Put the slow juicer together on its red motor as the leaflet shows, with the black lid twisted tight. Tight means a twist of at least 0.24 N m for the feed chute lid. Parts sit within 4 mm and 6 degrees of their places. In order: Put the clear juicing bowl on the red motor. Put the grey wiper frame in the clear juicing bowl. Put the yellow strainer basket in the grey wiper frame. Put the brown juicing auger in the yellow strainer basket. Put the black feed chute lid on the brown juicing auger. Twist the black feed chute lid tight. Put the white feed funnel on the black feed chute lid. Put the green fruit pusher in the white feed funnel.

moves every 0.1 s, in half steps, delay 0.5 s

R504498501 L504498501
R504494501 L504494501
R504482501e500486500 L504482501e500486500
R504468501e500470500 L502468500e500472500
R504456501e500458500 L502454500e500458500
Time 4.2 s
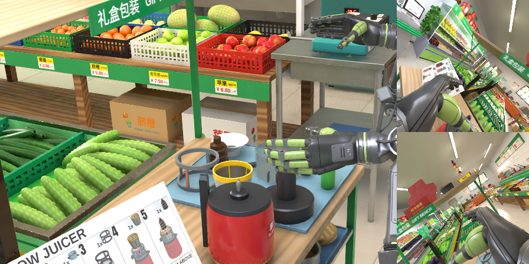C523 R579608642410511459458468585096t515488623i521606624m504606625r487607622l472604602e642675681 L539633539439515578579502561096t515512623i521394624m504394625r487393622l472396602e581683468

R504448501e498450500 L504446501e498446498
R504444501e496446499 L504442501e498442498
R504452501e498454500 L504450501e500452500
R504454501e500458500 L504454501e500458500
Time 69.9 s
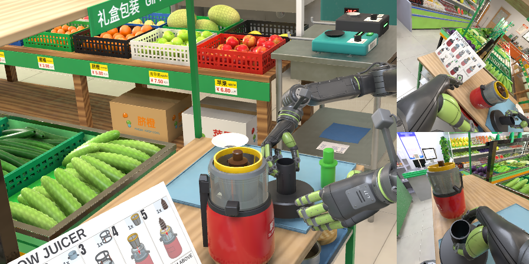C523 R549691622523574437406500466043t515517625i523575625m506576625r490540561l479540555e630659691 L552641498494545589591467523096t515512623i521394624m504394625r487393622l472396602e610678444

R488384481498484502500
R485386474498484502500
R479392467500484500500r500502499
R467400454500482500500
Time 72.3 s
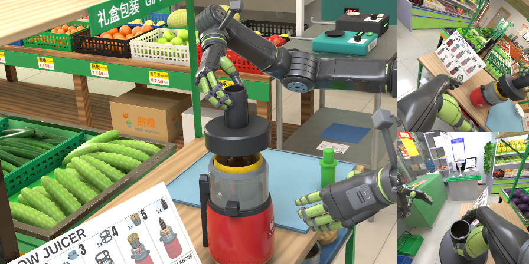C523 R515624577551574457435500424043t515517625i523575626m505576626r490543556l478542551e561632643 L551641497494545589591467523096t515512623i521394624m504394625r487393622l472396602e611678444

R505496505
hold
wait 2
R504506501502500502500
R505516497503500505500t504546482
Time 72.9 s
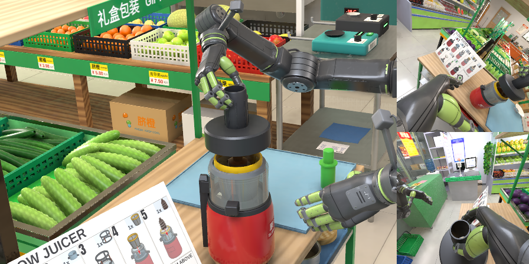C523 R515624577551574457435500424043t515517625i523575626m505576626r490543556l478542551e561632643 L551641497494545589591467523096t515512623i521394624m504394625r487393622l472396602e611678444

R504530499503500505500
R504538501
R503542503
R503542503
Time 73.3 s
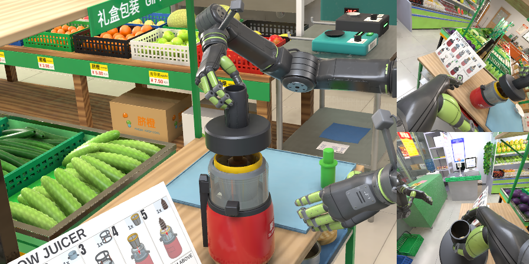C523 R515624577551574457435500424043t515517625i523575626m505576626r490543556l478542551e561633643 L551641497494545589591467523096t515512623i521394624m504394625r487393622l472396602e611678444

R503538503
R503532503
R504524501
R502516500
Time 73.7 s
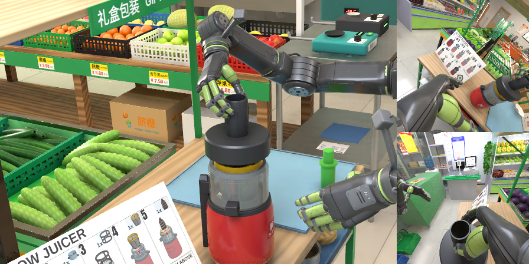C523 R515630576549577458435500424043t515517625i523575626m505576626r490543556l478542551e562637645 L551641497494545589591467523096t515512623i521394624m504394625r487393622l472396602e611678444

hold
hold
hold
R503502503500510500500
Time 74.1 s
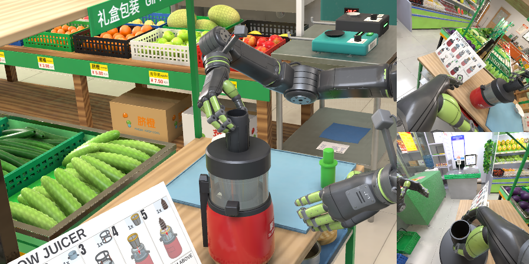C523 R515639577549576458435500424043t515517625i523575626m505576626r490543556l478542551e563643646 L551641497494545589591467523096t515512623i521394624m504394625r487393622l472396602e611678444

R505500503500520500500
R505500505500530500500
R505500505500536500500
R507500506500540500500
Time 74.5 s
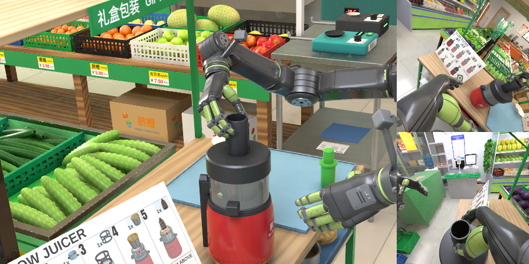C523 R515641576549576458435500424043t515517625i523575626m505576626r490543556l478542551e563644647 L552641497494545589591467523096t515512623i521394624m504394625r487393622l472396602e611678444

R507500506500540500500
R507500506500540500500
R507502506500540500500
R507500504500540500500
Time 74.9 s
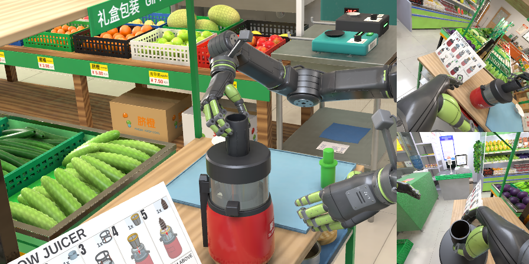C523 R515641576541576450423500436043t515517625i524575625m506576626r490543556l478542551e566646651 L551641497494545589591467523096t515512623i521394624m504394625r487393622l472396602e611678444

R507500504500540500500
R507500504500540500500
R507500504500538498500
R507500504502538498500
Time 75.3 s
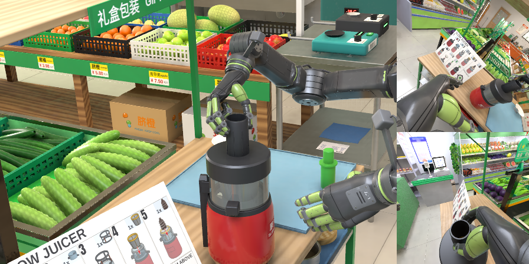C523 R515641577522576440406500465043t515517625i524575626m506576626r490543556l478542551e571649660 L552641497494545589591467523096t515512623i521394624m504394625r487393622l472396602e611678444

R508500502502540500500
R508500502500540500500
R508500502500540500500
R508500502502540500500
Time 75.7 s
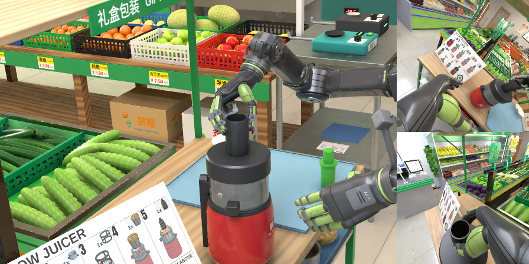C523 R516641577504576435400500494043t515517625i524575626m506576626r490543556l478542551e574649663 L552641497494545589591467523096t515512623i521394624m504394625r487393622l472396602e611678444

R508500502502540498500
R508500500500540498500
R508500500500538500500
R508498500500534500500
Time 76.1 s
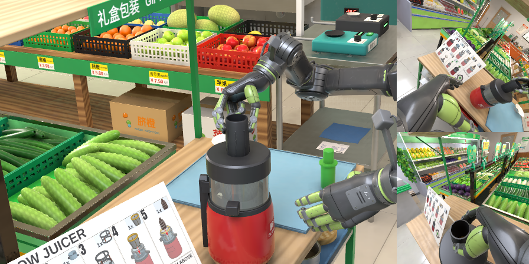C523 R516641577487576437402500519043t515517625i524575626m506576626r490543556l478542551e573647662 L551641497494545589591467523096t515512623i521394624m504394625r487393622l472396602e611678444

R506498501500530498500
R506500501502522498500
R506500501502514500500
hold
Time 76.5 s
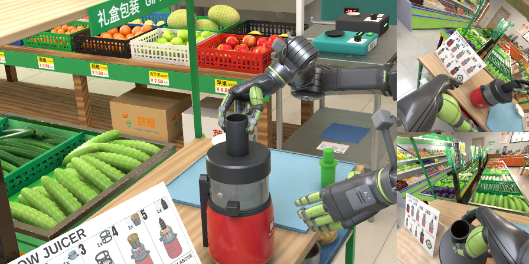C523 R516641577469576443412500548043t515517625i524575626m506576626r490543556l478542551e569645657 L551641497494545589591467523096t515512623i521394624m504394625r487393622l472396602e610678444

hold
R503496503500500500500
hold
hold
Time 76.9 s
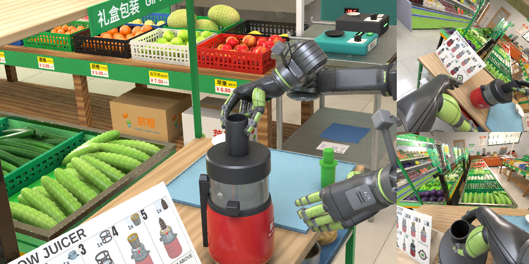C523 R516641577459576451423499564043t515517625i524575626m506576626r490543556l478542551e565643651 L551641497494545589591467523096t515512623i521394624m504394625r487393622l472396602e610678444

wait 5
Rt504544484i498477494m500476491
R503498503t501522495i499489498m500488497
R503500503500498500500t500499500i500501500m500500501e503490507
R503500503500496500500t500498500i500502500m500502500e505484513
R503500503500492500500t500496500i500504500m500504500e507488516
R501498504500482500500t499489499i500511500m500511499r500498502l500499502e513498525
R497498503498470500500t499489499i499512499m500512499r500499504l500499503
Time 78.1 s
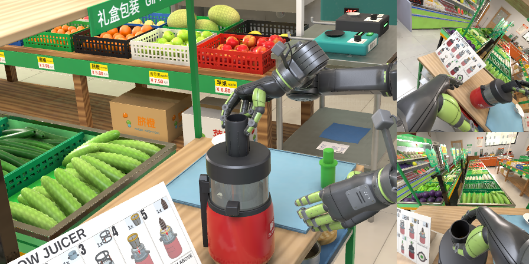C523 R516641577458576451424499565043t515517625i524575626m506576626r490543556l478542551e565643650 L551641497494545589591467523096t515512623i521394624m504394625r487393622l472396602e610678444

R495498505498448500500t499494500i500506500m500506500r500498507l501497504
R492500506498430500500t500501500m500499500l501499505
R492498506498422500500i500498500r500500504
R493496505498420502500r500500502l500500503
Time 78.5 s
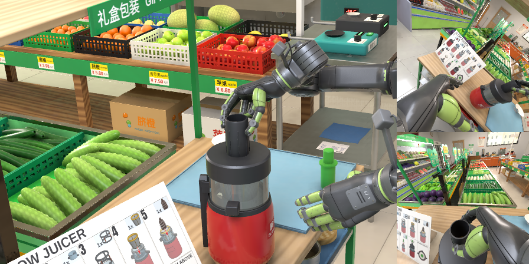C523 R516641577459576450422499563049t516514625i524578626m506578626r490543556l478542551e565641652 L552641497494545589591467523096t515512623i521394624m504394625r487393622l472396602e611678444

R493494503498420502500i500499500r500500502
R492494500498420502500t500501500l500500502
R493496496498420502500r500500502
R495498495498420502500r500499501
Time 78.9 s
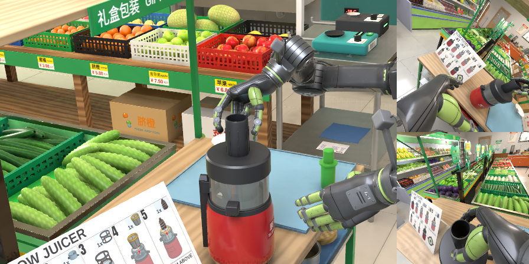C523 R515642577485577438403500524066t515506624i524587626m506587626r490541562l479539556e573645663 L552641497494545589591467523096t515512623i521394624m504394625r487393622l472396602e610678444

R497498495498420502500r500499501
R497496495498424502500
R499496496500438502500
R501498496500456502500
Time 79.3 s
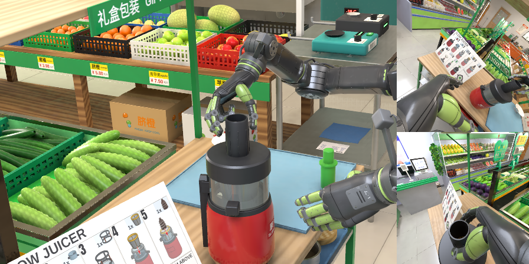C523 R515641577523576440406501466063t515508624i524585625m506585626r490541565l478539559e571646659 L552641497494545589591467523096t515512623i521394624m504394625r487393622l472396602e610678444

R502498500500472502500
R503498503500482500500
R503498503502490500500
hold
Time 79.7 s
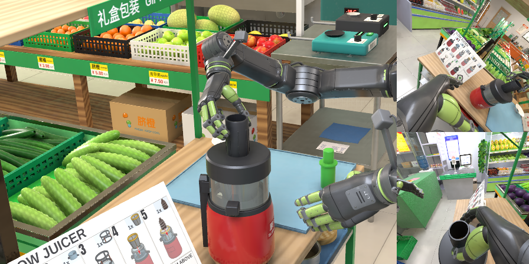C523 R514641576550576457435500424062t515508624i524585626m506585626r490540566l478539559e563643647 L551641497494545589591467523096t515512623i521394624m504394625r487393622l472396602e610678444

hold
hold
hold
R503500503500502500500t500506501i500495500m500495500
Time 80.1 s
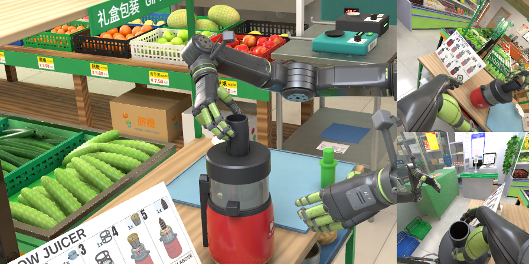C523 R514641576558576471456499410062t515508624i524585626m506585626r490540566l478539559e559637637 L552641497494545589591467523096t515512623i521394624m504394625r487393622l472396602e610678444

R503498503500504500500
R503498503t500505500m500495500
R503498503498504500500t500499500i500495500m500495500
R503498503498504500500i500495500m500494500
R503498503500506500500i500495500m500494500
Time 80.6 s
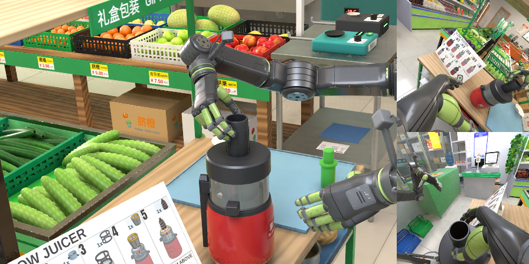C523 R514641576559576472457500410062t515508624i524585626m506585626r490540566l478539559e559636636 L551641497494545589591467523096t515512623i521394624m504394625r487393622l472396602e610678444

R503498503500508500500i500495500m500494500
R505498505500514500500i500494500m500499500
R506498508500524500500i500494500
R506498510500536500500t501517498i499492498m500491497r500500499l501500499e523520554
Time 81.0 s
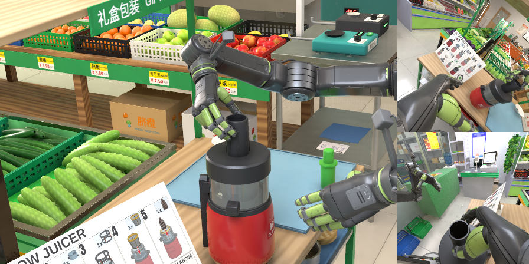C523 R514641576558576470454500411052t515512625i524579626m506579626r490540566l478539559e559637638 L552641497494545589591467523096t515512623i521394624m504394625r487393622l472396602e610678444

R508500512502552500500t502534493i498484496m500482494r500500497l501500498e534526569
R509500514502568500500t504547484i497478492m499476490e545528580
R509500512500574500500t504545485i497478493r500500497l501500497
R510500510500576500500t505546484i497475492m499473490r500500497
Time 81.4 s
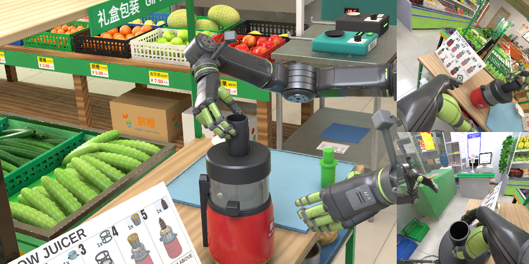C523 R515641576555576465447500415049t515511625i524574626m506575626r490540566l478539559e561641642 L551641497494545589591467523096t515512623i521394624m504394625r487393622l472396602e610678444

R510500509500576500500l500500498
R513500507500576498500r500500497l500500498
R513500505500576498500t504546483l500500498
R514500503502576498500
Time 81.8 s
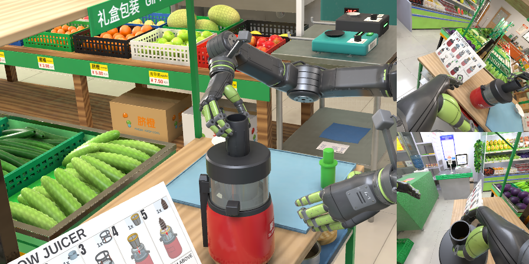C523 R515641576536577447417500444043t515515624i524572625m506574625r490540563l479539557e570646658 L552641497494545589591467523096t515512623i521394624m504394625r487393622l472396602e610678444

R514500501502576500500r500501497l500501498
R512500501500574500500
R511500498500568500500
R511500498500558498500
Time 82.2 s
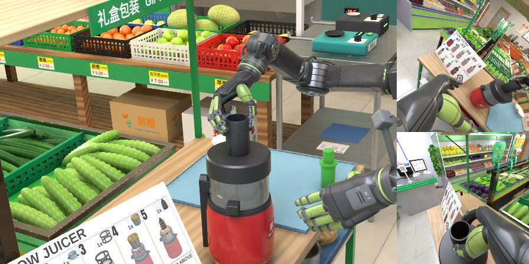C523 R515641577507576436401500489043t516515625i525572625m506574625r490540561l479540555e575645665 L551641497494545589591467523096t515512623i521394624m504394625r487393622l472396602e610678444

R511500498500544498500r499501499l500501499e472470459
R508498500502530500500e483460474
R506498501502516500500
Rr500502499
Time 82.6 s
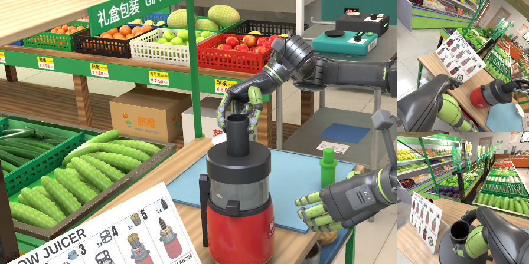C523 R516641577468576443412500548043t516515625i525572625m506574626r490541557l479540552e568639658 L551641497494545589591467523096t515512623i521394624m504394625r487393622l472396602e610678444

hold
hold
R505498503500498500500t501525495i498487497m500486496r500499500e501492504
Rt500501500i500500501m500499500e504488509
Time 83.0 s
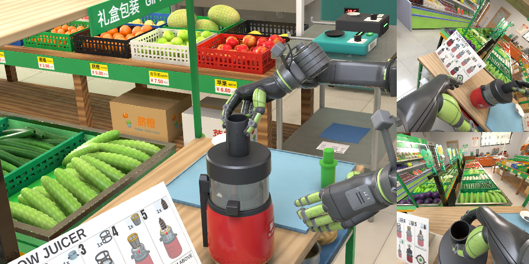C523 R516641577454576454428499570043t516515625i525572625m506574626r490541557l478541551e565634652 L551641497494545589591467523096t515512623i521394624m504394625r487393622l472396602e610678444

R503498503500496500500t500498500i500502500m500502500
R504498501500492498500t500496500i500504500m500504500
R504498501498482500500t499492499i500510499m500510499r500499502l500499501
R502498502498470500500t499492499i499513499m500513499r500499506l501497503
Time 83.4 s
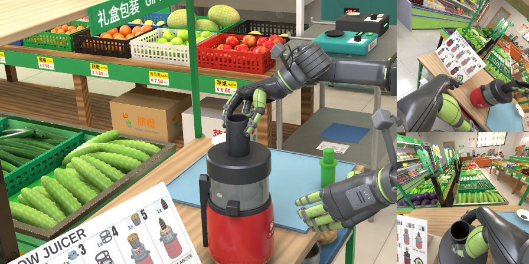C523 R516641577454576455430499571043t516515625i525572625m506574626r490543556l478542551e565633652 L551641497494545589591467523096t515512623i521394624m504394625r487393622l472396602e610678444

R497498505500448500500t499496499i498511499m500510499l501498505
R494498507500430500500t500501500i499503500m500502500
R494500509498422500500r500500502e546522560
R492498506498420500500r500500502l500500502
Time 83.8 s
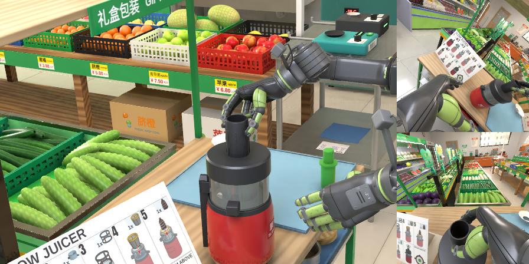C523 R516641577457576452425500566053t516510625i525578626m506579626r490542556l478541551e566632654 L552641497494545589591467523096t515512623i521394624m504394625r487393622l472396602e611678444

R491494502498420502500r500500502
R492494500496420501500m500499500r500500502l500500502
R492496500496420501500r500500502l500500502
R492496498498420502500
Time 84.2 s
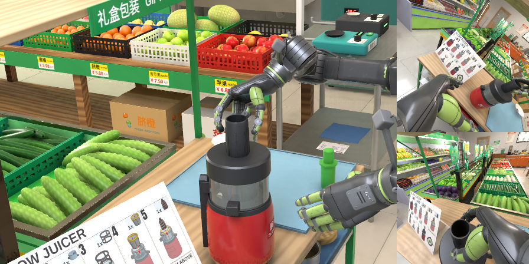C523 R516642577479577440405500532066t515507624i524587625m506588625r490541562l479539556e572636663 L552641497494545589591467523096t515512623i521394624m504394625r487393622l472396602e611678444

R495498495500420502500
R497498493500420502500
R500498492500424502500r500499501
R499496494500432502500e458454406
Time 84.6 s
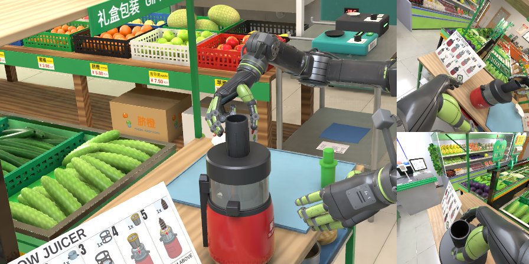C523 R515641577522576439406501467063t515508624i524586625m506586625r490541565l478539558e574641665 L552641497494545589591467523096t515512623i521394624m504394625r487393622l472396602e610678444

R501496496498448502500
R502496500500466502500
R503500503500482500500
hold
